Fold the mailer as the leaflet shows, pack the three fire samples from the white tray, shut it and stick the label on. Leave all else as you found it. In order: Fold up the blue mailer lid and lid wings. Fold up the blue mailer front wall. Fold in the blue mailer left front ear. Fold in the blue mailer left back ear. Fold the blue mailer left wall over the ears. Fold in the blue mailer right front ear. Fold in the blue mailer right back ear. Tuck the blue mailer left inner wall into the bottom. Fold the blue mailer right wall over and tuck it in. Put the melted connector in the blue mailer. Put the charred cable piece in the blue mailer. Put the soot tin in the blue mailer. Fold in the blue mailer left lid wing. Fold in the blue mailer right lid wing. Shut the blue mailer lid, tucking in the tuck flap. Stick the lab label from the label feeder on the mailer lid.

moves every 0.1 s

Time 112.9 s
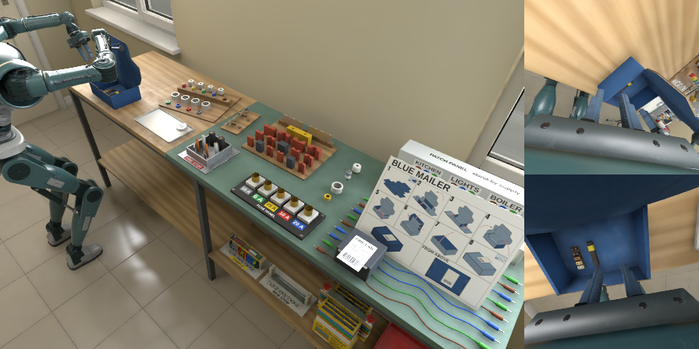C543 R313721664500600500572500431034e337675596 L267716708538585463590457492029e175675707

R537499459
R537501459
R539501460500500500503
R541501463
R544502467499500500508e509498461
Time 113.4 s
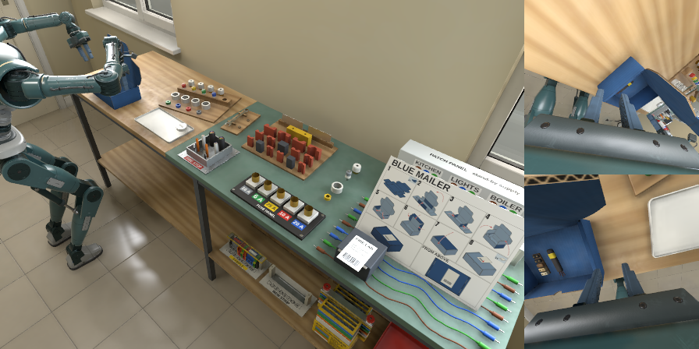C543 R334722643500600500572500431041e347676572 L267716708538585463590457492029e175675707

R546503470e506497465
R547502471500500500504e504498468
R548502471e502500469
R548502471500500500505e501499472
R548503472e500498476
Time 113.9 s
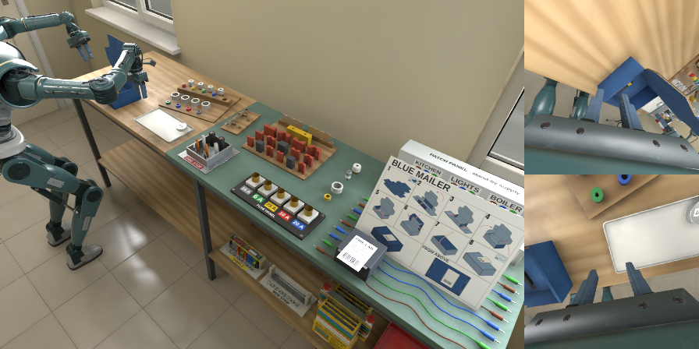C543 R360723627500600500572500431051e349675554 L267716708538585463590457492029e175675707

R547503472499500500505
R547501472
R547502471500500499504
R548503471
R548503472500501500505
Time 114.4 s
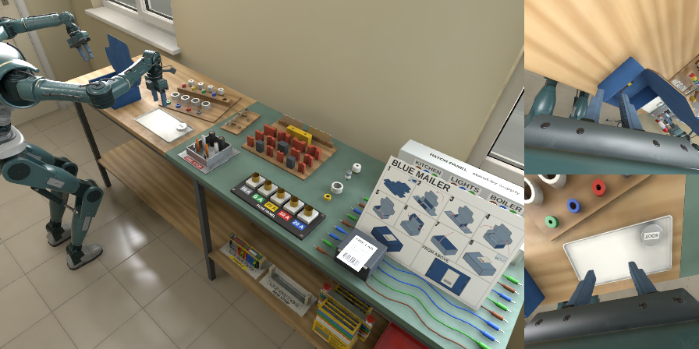C543 R385724611500600500572500431064e349675546 L267716708538585463590457492029e175675707

R548502472
R548502472500500499505e501495505
R548502472
R537501478
R518500490
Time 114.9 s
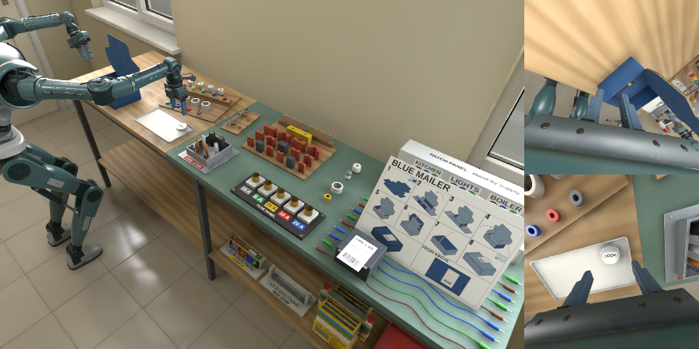C543 R407725597500600500572500430069e349674550 L267716708538585463590457492029e175675707

R504499499
hold
hold
hold
R498522501
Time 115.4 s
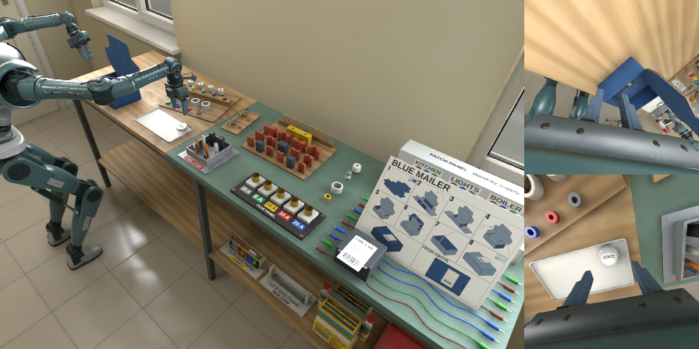C543 R408726598501600500572500430069e349674550 L267716708538585463590457492029e175675707

R495542502500500500497
R495546502
R497537502
R498529501
R499523501
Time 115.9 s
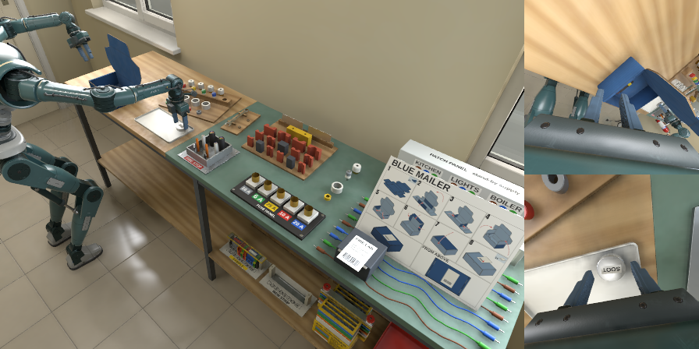C543 R406746598500600500572499430066e349682551 L267716708538585463590457492029e175675707

R500513501
hold
hold
R500500499500500500496
hold
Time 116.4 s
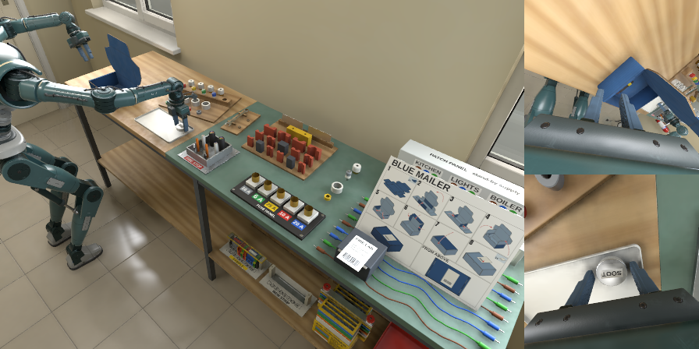C543 R406748598500600500572499430062e348684551 L267716708538585463590457492029e175675707

R500500500500500500496
hold
R500500500500500500496
R500500500
R500500500500500500496
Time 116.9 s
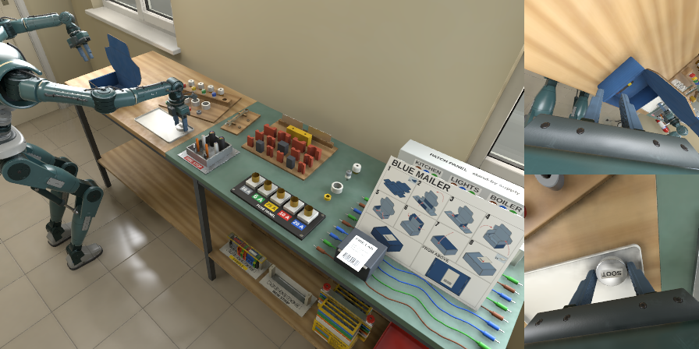C543 R406748598500600500572500430052e348684551 L267716708538585463590457492029e175675707

hold
R500500500500500500496
hold
R500500500500500500496
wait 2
R494484496 L502498503496497499500
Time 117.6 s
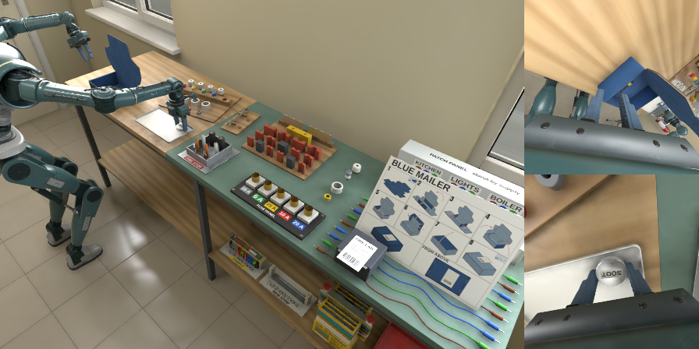C543 R405748598500600500572500430050e348684551 L267716708538585463590457493029e175675707

R488467492e501484477 L505497506491494499500
R482456488e499479469 L506496507489492499500
R476456487 L506496507489492500500
R470458490 L505497507489493500500
R466463498 L505497507490493499500
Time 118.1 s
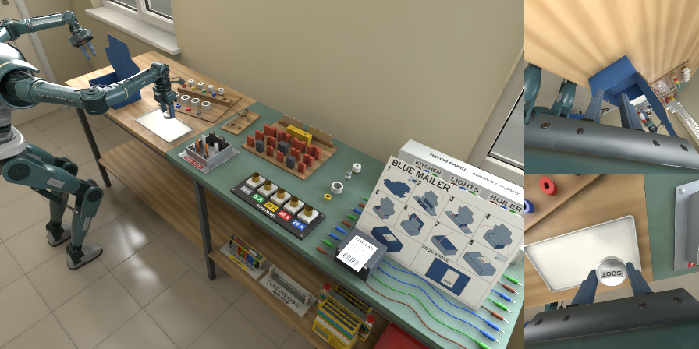C543 R393726593501600500572499430050e347675535 L270714712544576452589457514029e177677707

R462476513 L506497508490493499500
R459489527 L506496508489493499500
R458498535 L506497508489493500500
R458500536 L506497508490493500500
R458500536 L506496507490493499500
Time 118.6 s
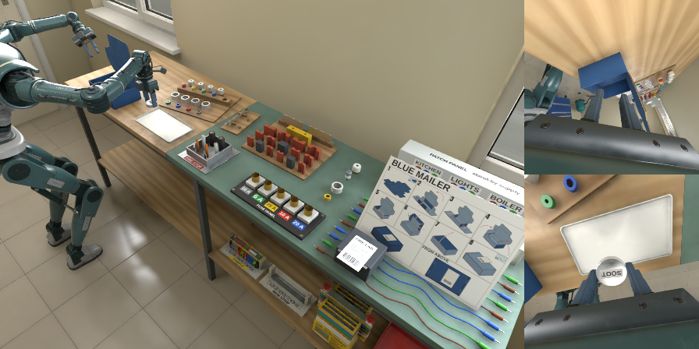C543 R372721608501600500572499430050e348675537 L273712716552565445585460533029e181679707

R459500536e504499523 L506496507489493499500e505501500
R459500536 L507497507489493500500
R459500536 L508497507489493500500
R459501535 L508497507489493500500
R460500535 L508496507489494500500
